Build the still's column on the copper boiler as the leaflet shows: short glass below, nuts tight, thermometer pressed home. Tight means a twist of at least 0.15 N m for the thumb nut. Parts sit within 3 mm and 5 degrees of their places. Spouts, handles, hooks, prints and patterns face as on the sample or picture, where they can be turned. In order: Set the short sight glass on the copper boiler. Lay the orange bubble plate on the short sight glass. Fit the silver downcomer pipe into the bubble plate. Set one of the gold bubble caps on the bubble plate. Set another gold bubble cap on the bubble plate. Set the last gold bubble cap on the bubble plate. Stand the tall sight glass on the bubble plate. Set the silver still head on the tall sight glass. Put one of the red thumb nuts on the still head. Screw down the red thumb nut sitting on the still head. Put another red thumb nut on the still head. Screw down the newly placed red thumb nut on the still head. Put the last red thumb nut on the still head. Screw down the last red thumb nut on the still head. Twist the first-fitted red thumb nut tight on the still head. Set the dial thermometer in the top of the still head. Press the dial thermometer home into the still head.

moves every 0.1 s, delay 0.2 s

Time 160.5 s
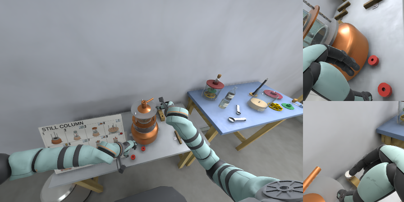C542 R517600352437560550568512572019t513518604i513562605m505537562e571620278 L475648307500600500444500417039t513486604i520435605m505435605e393581267 E486537

R538525521496486485500
R530523518497488487500
R521517513498492490500
R513510507498495494500
R506504502499497497500
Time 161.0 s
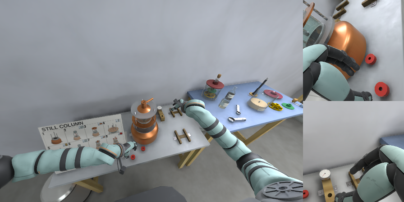C542 R538614363447580529548501588025t513513605i513565605m505536562e598607279 L475650307500600500444500417039t513486604i520435605m505435605e393583267 E486537

hold
hold
R499498499
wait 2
R499498499 L501499500
R498498500 L502499501
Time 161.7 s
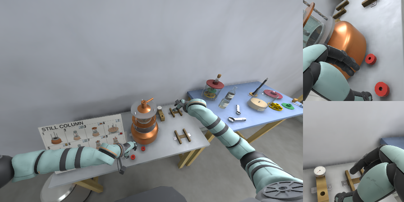C542 R540616364449582526545500589025t513513605i513565605m505536562e601604280 L475650307500600500444500417039t513486604i520435605m505435605e394583267 E486537

hold
R499499499
hold
hold
L500506499
L500515499
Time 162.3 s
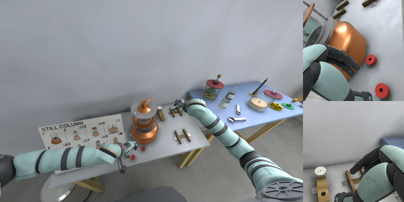C542 R540617365449582526545500589025t513513605i513565605m505536562e600604280 L475650308500600500444500417039t513486604i520435605m505435605e394584267 E486537

L499522499500501500500
L499527500
L500527499
L500523499
L500517499
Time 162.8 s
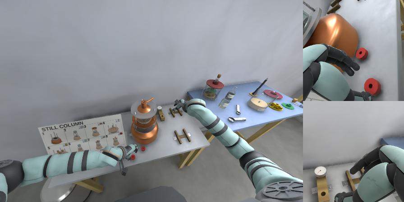C542 R540617365449582526545500589025t513513605i513565605m505536562e600604280 L475661308500600500443500418039t513486604i520435605m505435605e396589265 E486537

L499511499e504505499
L499505499e502501501
hold
hold
Lt500497500i500503500m500502500
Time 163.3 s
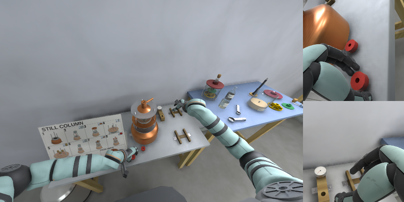C542 R540617365449582526545500589025t513513605i513565605m505536562e600604280 L475669308500600500443500418039t513486604i520435605m505435605e399594264 E486537

Lt500492500i500509500m500508500
Lt500488500i500512500m500512500
Lt500489500i500509500m500511500
Lt500499500i500504500m500505500
Lt500497499i500503499m500500499
L500499499t501491497i499505498m500502498
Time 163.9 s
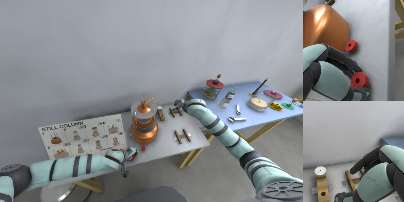C542 R540617365449582526545500589025t513513605i513565605m505536562e600604280 L475669308500600500443500418023t513479605i520444606m506445606e399594264 E486537

Lt502485496i499507498m500504498
Lm500505498
Li499508498m499506498
Li499509498
hold
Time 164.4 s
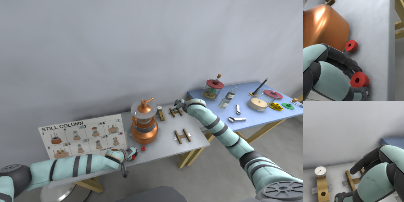C542 R540617365449582526545500589025t513513605i513565605m505536562e600604280 L475669308500600500443500418021t513478604i520444606m506444605e399594264 E486537

hold
Rt500499500i500502500m500500501
Rt500494501i501508501m499501510
Rt500486500i503515501m499508527
Rt500480499i504520499m499532539
Rt500482498i505516498m500550531
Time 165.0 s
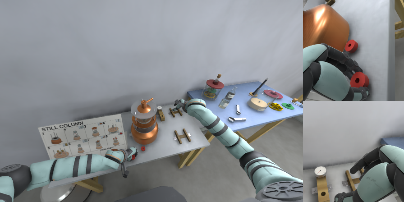C542 R540617365449582526545500589028t513512605i513568606m505536565e600604280 L475669308500600500443500418021t513478604i520445606m505445605e399594264 E486537

Ri504509498m501538516
Rm501523502
Rm501511500
hold
Rm500504500
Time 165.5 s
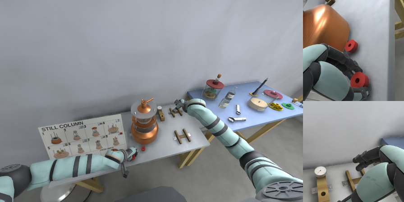C542 R540617365449582526545500589081t513490604i519589604m505582606e600604280 L475669308500600500443500418021t513478604i520445606m505445605e399594264 E486537

hold
Rt500506501i501495501m500496500 L500494499
L500486499t500486496
Rt500507501i500494501m500496500 L504475501
Ri500496500m500496500 L511463502
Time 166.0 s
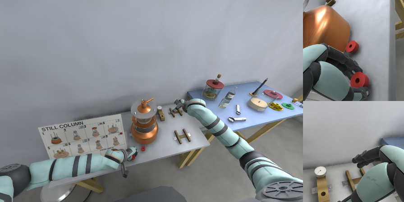C542 R540617365449582526545500589081t513493604i520586605m505587606e600604280 L475667308500600500443500418021t513478604i520445606m505445605e399594264 E486537

Rt500505500i500496500m500496500 L519454504e505479520
Ri500497500m500496500 L526448506e512476525
Rt500504500i500496500m500496500 L529444508e517473528
Rt500503500i500496500m500496500 L530444509e520471528
Rt500505500m500496500 L529444511e522469527
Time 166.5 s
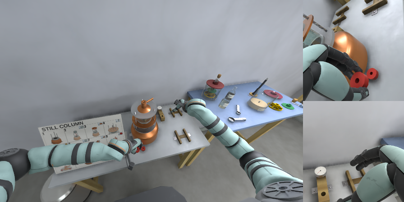C542 R540617365449582526545500589067t513501605i520579606m505581606e600605280 L485644311500600500443500418021t512478604i520445606m505445605e400584272 E486537

Ri500496500m500496500 L528444514e524465526
Rt500504500i500496500m500495500 L527445518
Rt500504500m500495500 L525446523500499500500
Rt500504500i500496500m500495500 L520450530
Rt500504500i500496500m500495500 L515456539
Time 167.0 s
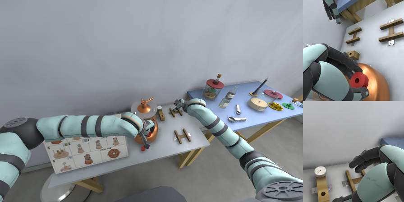C542 R540616364449582526545500589055t513506605i520573606m505575606e600604280 L501614319500600500444500417021t512478604i520445606m505445605e413566286 E486537

Rt500504500i500496500m500495500 L510465544t502487497i498509497m501505499
Rt500504500i500496500m500495500 L505477546
Ri500499500m500498500 L500489540
Rt501511498i500494499m500494498 L497499527
Rt500501500i500499500m500498500 L497503515
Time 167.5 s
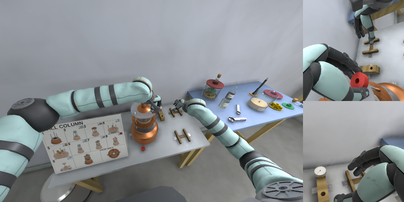C542 R540616364449582526545500589043t513512605i520567606m505567606e600604280 L507595342499600499444499417021t512479604i520445606m506445605e425552292 E486537

Rt500509499i500494499m500494499
Rt499496501i500501500m500501501
hold
hold
hold
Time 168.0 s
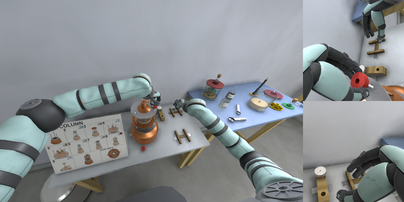C542 R540616364449582526545500589034t513517604i520564605m505563605e600604280 L507596348500600500444500417021t512479604i520445605m506445605e429553293 E486537

hold
hold
L498498498
hold
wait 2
L500500499
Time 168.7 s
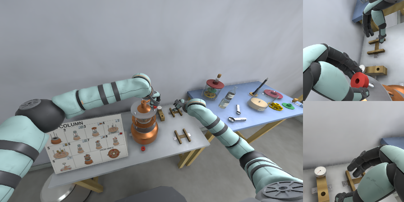C542 R540616364449582526545500589039t512514605i520565605m505565606e600604280 L507596348500600500444500417021t512479604i520445605m506445605e428553293 E486537

L500502500500500501500
L499504500
L499504499500500501500t503486497m500505498
L499504498
L499504498
L499504499
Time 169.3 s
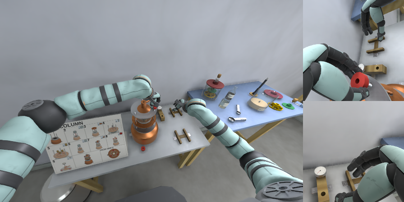C542 R540616364449582526545500589039t512514605i520565605m505565606e600604280 L507598348498600500444499417021t513479604i520445605m506445605e429554293 E486537

L499505499
L500505498
L500504498
L499504498
hold
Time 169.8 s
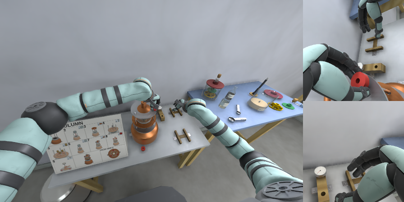C542 R540616364449582526545500589039t512514605i520565605m505565606e600604280 L507602348498600500444499417021t514479605i520445605m506445605e429556292 E486537

hold
Lt500488497i499507498m500504499
Lt500495499i500503499m500502499
Lt500501500i500499500m500499500
hold
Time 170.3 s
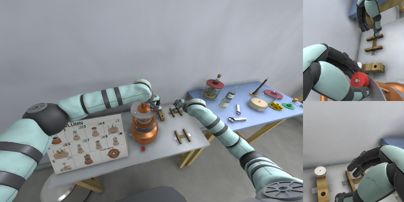C542 R540616364449582526545500589039t512514605i520565605m505565606e600604280 L507603348498600500444499417021t513478605i520444606m506445605e429557292 E486537

Lt500502500i500499500m500499500
Lt500502500i500498500m500498500
Lt500505500i500495500m500495500
Lt500504500i500494500m500493500
Li500497500m500495500
Lm500498500
hold
